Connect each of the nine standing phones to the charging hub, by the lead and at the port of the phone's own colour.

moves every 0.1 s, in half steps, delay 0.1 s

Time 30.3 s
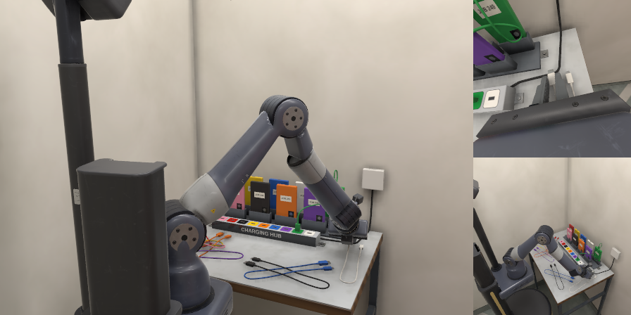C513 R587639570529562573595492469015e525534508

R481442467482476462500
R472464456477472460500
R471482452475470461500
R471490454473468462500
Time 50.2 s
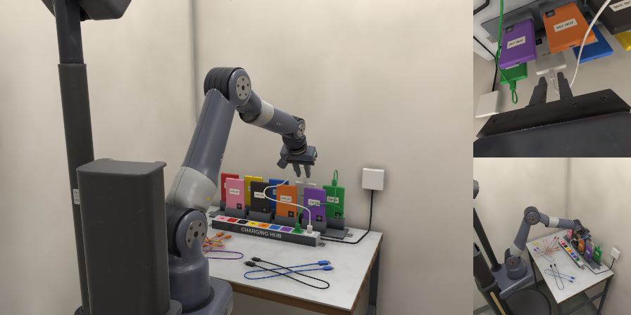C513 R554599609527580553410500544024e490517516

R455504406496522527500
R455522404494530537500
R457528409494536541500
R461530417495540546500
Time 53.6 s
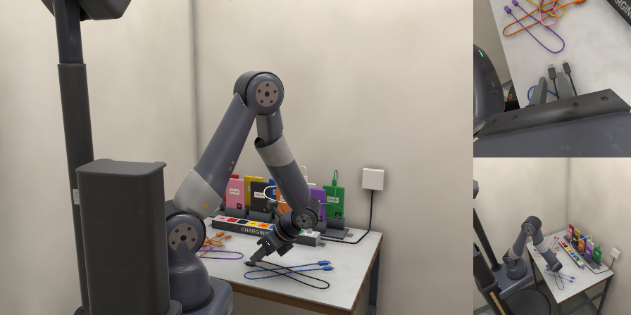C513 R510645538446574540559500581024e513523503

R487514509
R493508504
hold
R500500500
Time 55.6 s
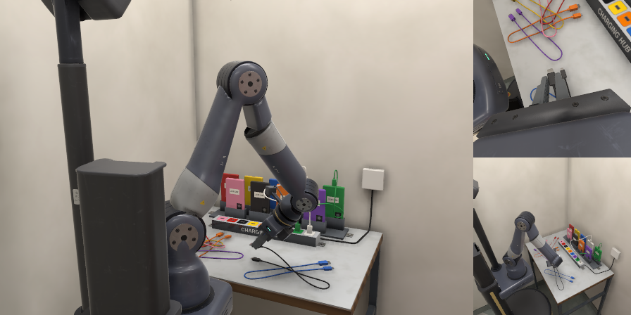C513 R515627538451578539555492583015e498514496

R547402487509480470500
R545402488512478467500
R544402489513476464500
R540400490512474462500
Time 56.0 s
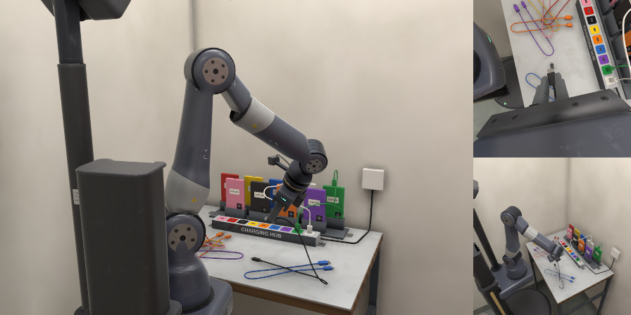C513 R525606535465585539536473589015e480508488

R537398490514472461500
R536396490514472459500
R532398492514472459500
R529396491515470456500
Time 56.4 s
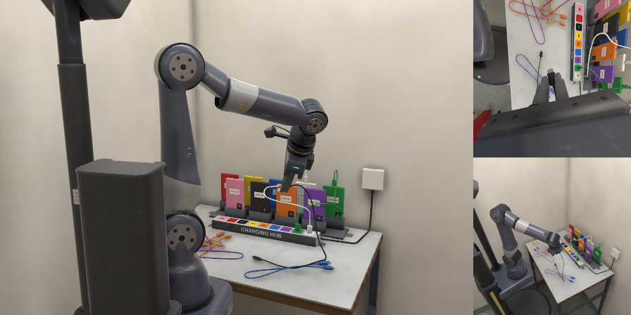C513 R532583533484589543506457590015e466506483

R528394492515470456500
R526392493514472459500
R524392494513474460500
R521392496514476461500
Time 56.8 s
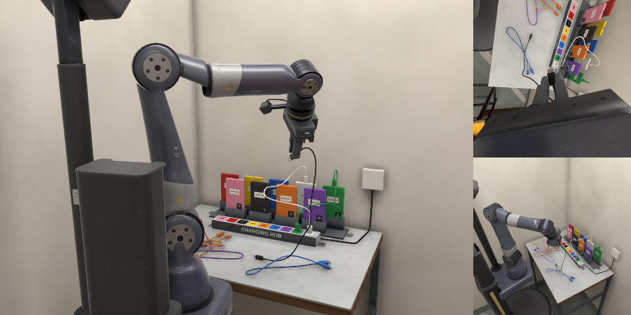C513 R538559531502586551472452583015e455507481

R514390497513476464500
R511392499512478467500
R507398501510482472500
R503408501507486478500
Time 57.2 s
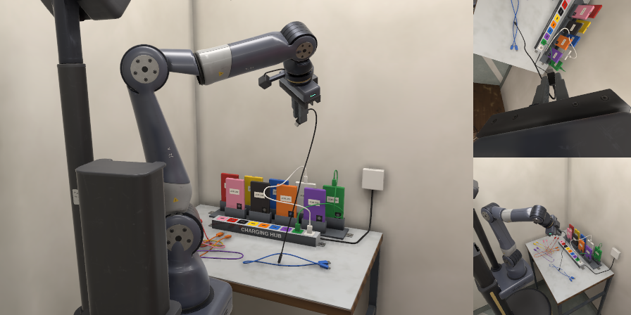C513 R540536531514579559447455572015e451507480

R503428501506490486500
R501454502504494491500
R501478502
R500494500
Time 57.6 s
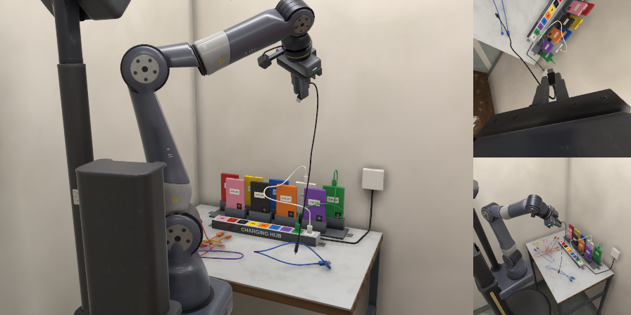C513 R540524531517576562440458568015e452507481

hold
hold
hold
hold
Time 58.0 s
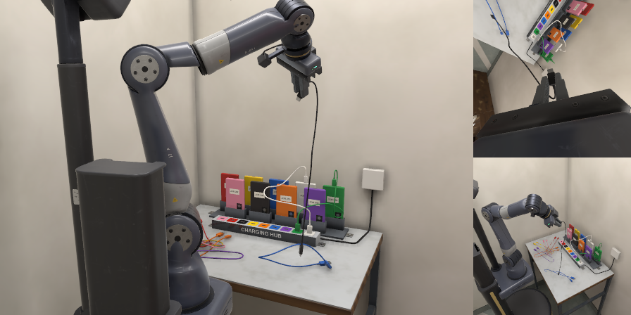C513 R540524531517576562440458568015e452507481

hold
hold
hold
hold
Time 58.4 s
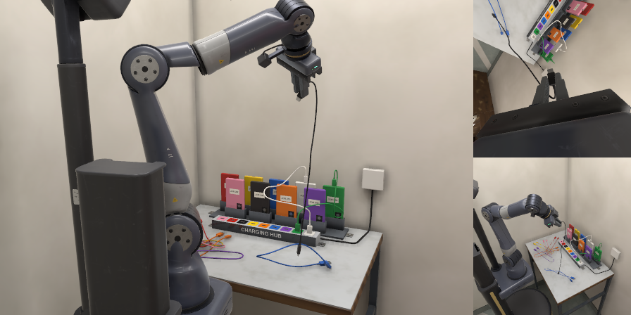C513 R540524531517576562440458568015e452507481

hold
hold
hold
hold
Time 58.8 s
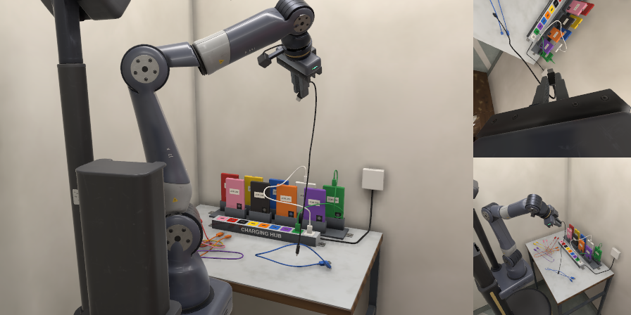C513 R540524531517576562440458568015e452507481

hold
hold
hold
hold
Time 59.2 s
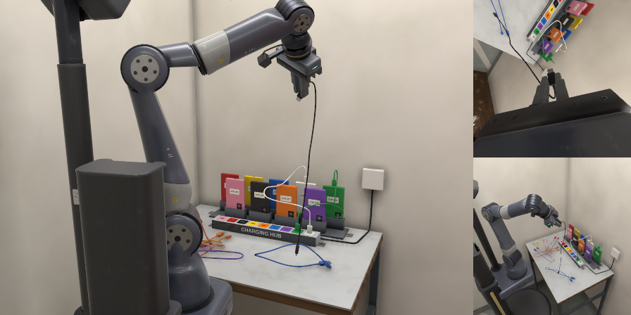C513 R540524531517576562440458568015e452507481

hold
R500484500500498496500
R501468502501494488500
R501454502501488479500
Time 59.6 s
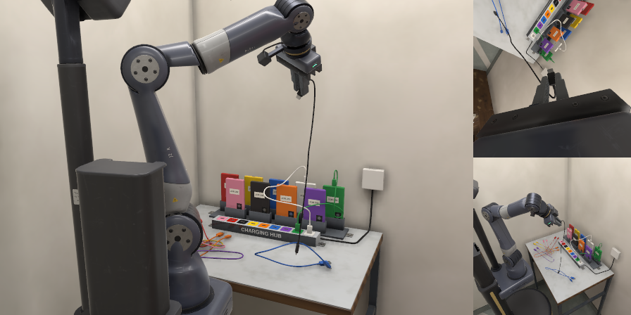C513 R540521531519575563437460567015e452507481

R502444499500482473500
R502438499498480470500
R502442499498482470500
R500456500498486479500
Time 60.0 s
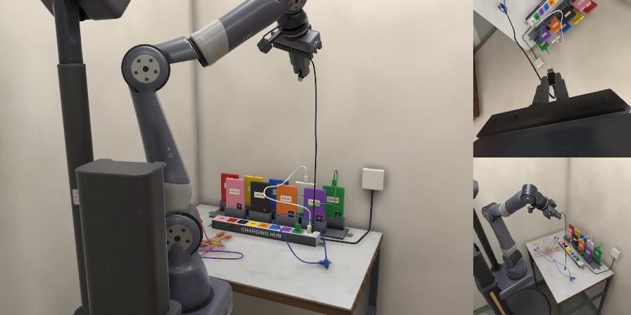C513 R540508530526571565421477557015e453507481

R501470502500492487500
R503486501
R500494500
R500500500500500500500
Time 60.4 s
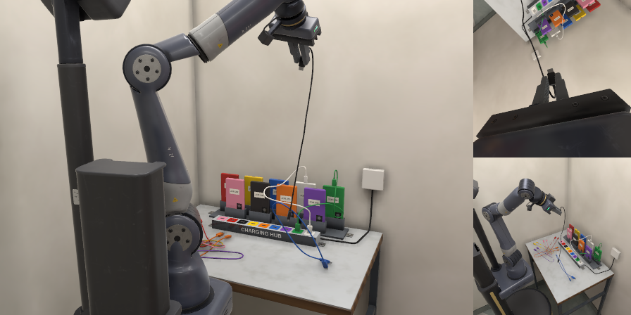C513 R540504531528570566418482554015e453507481

hold
hold
hold
hold
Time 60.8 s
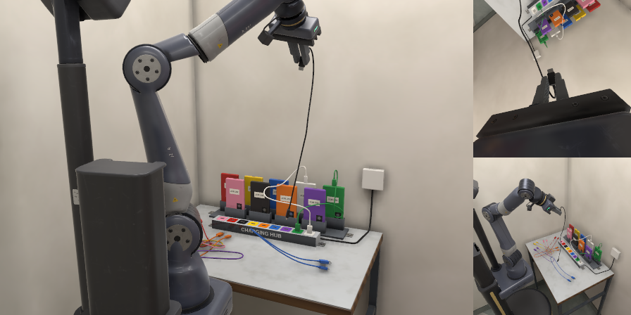C513 R540505531528570566418482554015e453507481

hold
hold
hold
hold
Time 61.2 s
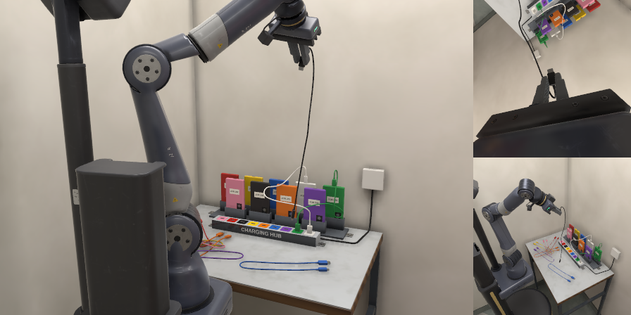C513 R540505531528570566418482554015e453507481

hold
hold
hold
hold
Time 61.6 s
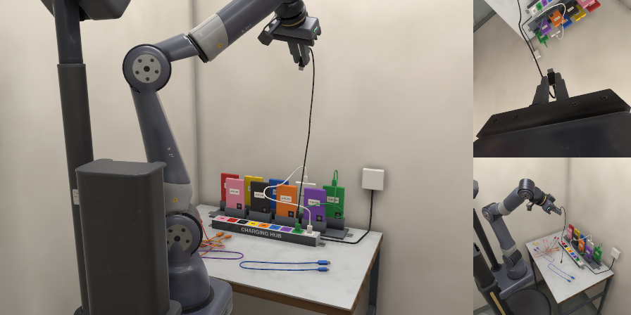C513 R540505531528570566418482554015e453507481

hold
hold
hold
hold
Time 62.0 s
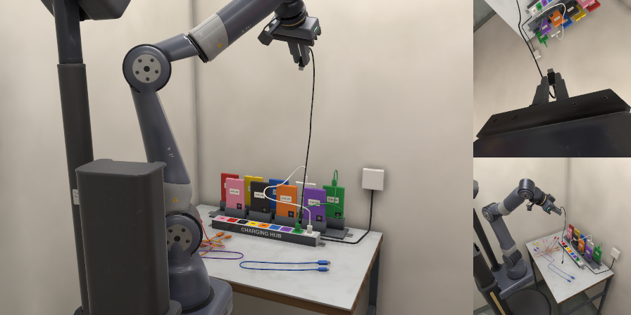C513 R540505531528570566418482554015e453507481

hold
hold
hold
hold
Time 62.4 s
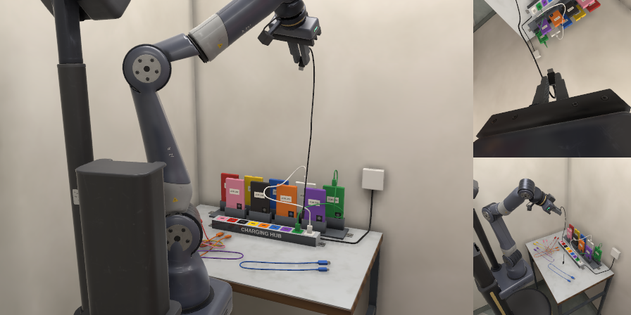C513 R540505531528570566418482554015e453507481

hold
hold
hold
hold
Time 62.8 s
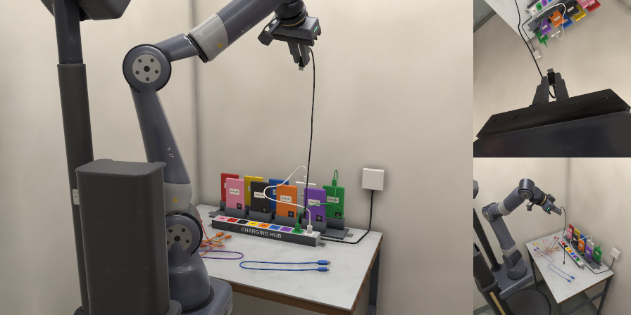C513 R540505531528570566418482554015e453507481

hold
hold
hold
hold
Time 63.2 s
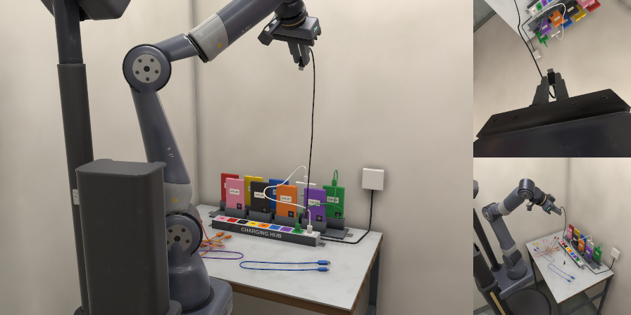C513 R540505531528570566418482554015e453507481

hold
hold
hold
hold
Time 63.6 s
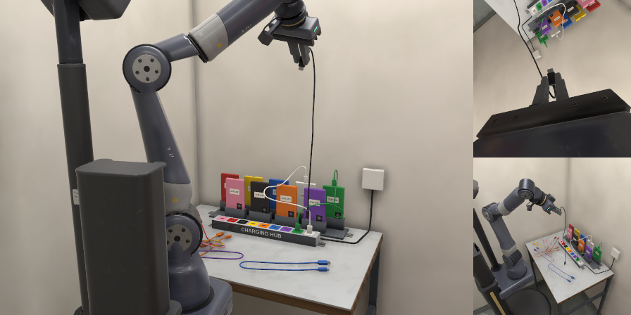C513 R540505531528570566418482554015e453507481

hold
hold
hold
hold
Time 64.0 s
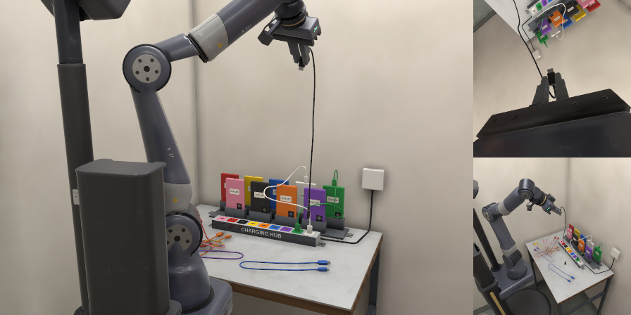C513 R540505531528570566418482554015e453507481

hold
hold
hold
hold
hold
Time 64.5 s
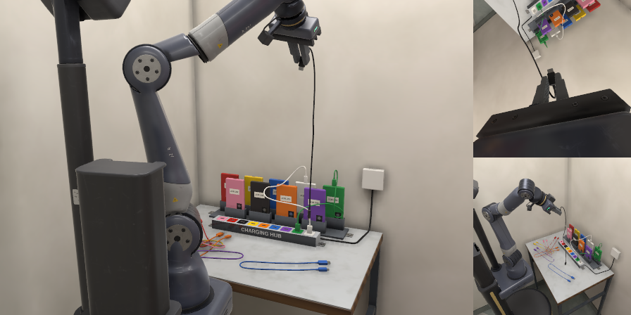C513 R540505531528570566418482554015e453507481

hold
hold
R494518514498494505500
R487538532498490510500
R482562548500490513500
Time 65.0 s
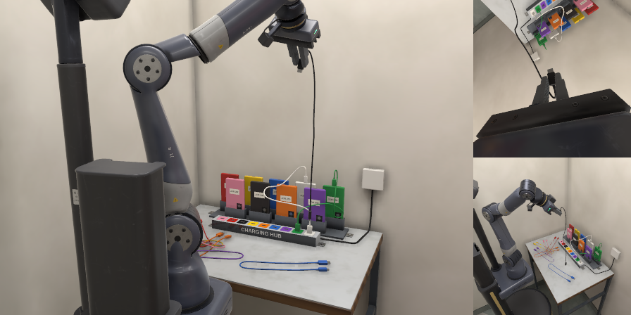C513 R539509534523571566417479551015e453507481

R474578559503492514500
R472584562505496509500
R470586563507498505500
R470584563508500503500
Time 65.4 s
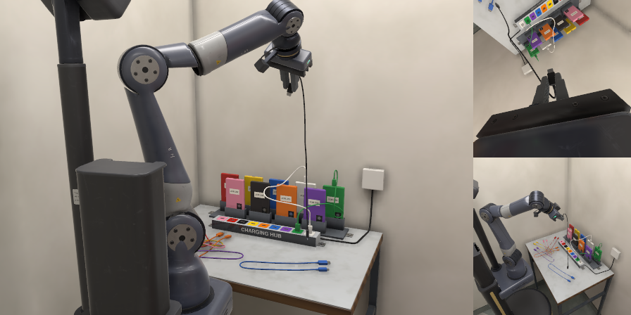C513 R533527547515571569417471547015e449508477

R472584562508502498500
R470582559509504495500
R468584560510504493500
R468582560509504491500
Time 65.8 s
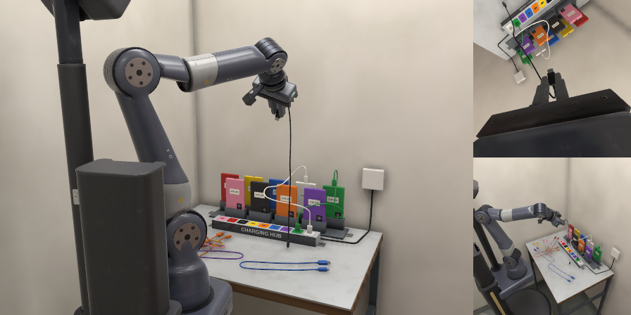C513 R526545561518566573417470547015e446509471

R468584560507504492500
R467584558506502490500
R467584558507502487500
R468584555505502488500
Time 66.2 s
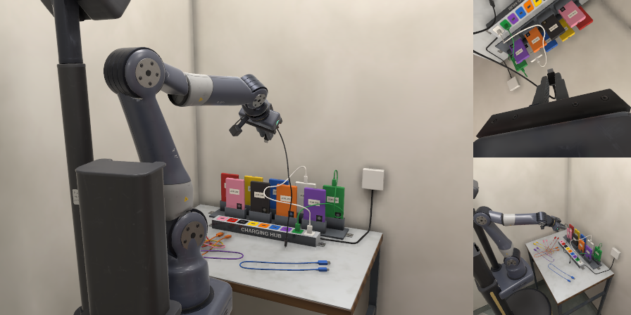C513 R519564574525560576416475547015e451509468

R470586554503500489500
R471588553502500487500
R470590551500500487500
R470592551498498488500
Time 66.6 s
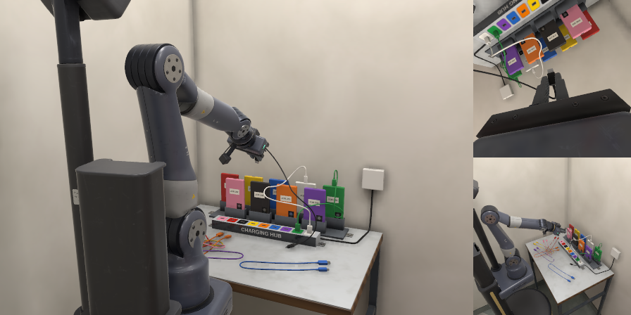C513 R512583585530557577414482548015e461507477

R472592551498498488500
R473594548495498487500
R471596544494496488500
R473600543493494490500
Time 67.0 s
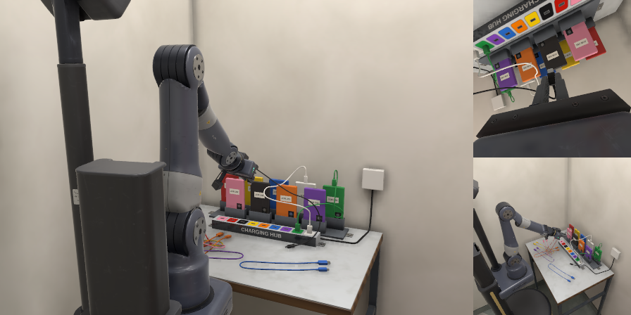C513 R506605596534556575412492546015e470508499

R477600542491494491500
R482598534487496496500
R487592523485496501500
R492568511488498504500
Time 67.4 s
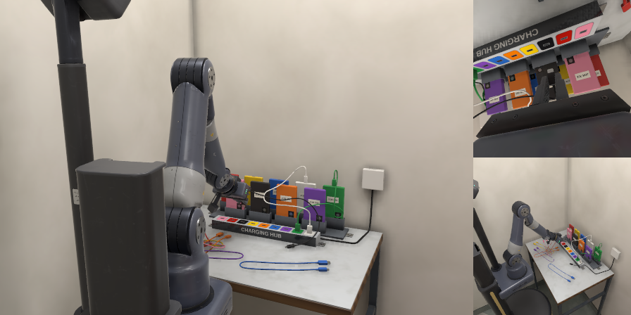C513 R502626604534562571410499544015e474516523

R496544502492498502500
R501522497496500502500
R501510497498500501500
hold
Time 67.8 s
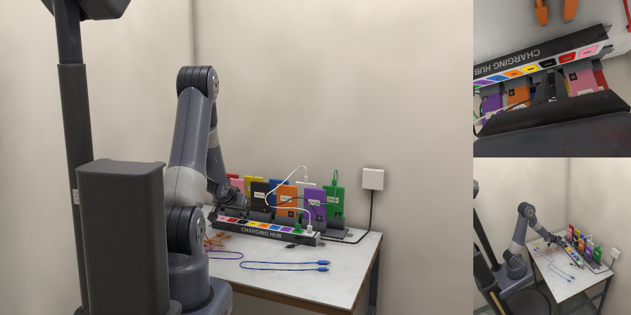C513 R502633604533565569410500543015e475519528

hold
hold
hold
hold
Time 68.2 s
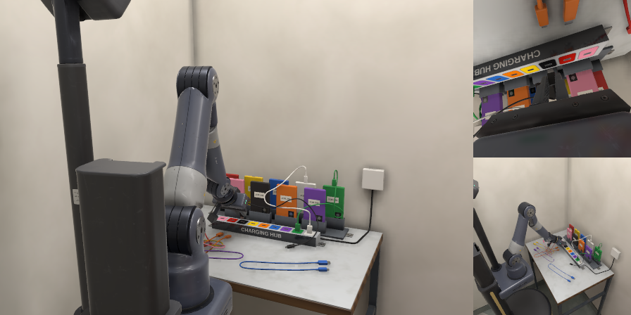C513 R502633604533565568410500543015e475519528

hold
hold
R503498496
hold
